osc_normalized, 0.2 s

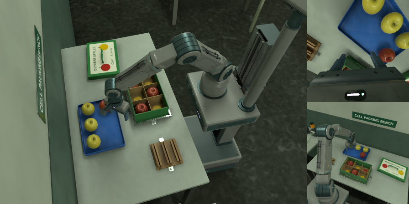R 587 87 127, 0 0 -100, 76 -65 0, 78. Base. Camera 552 748 1205, -12 -54 -83, -98 20 0

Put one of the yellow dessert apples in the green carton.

[0.246, 0.126, -0.026, 0.000, 0.000, 0.000, -0.42, 0.000, 0.000, 0.000]
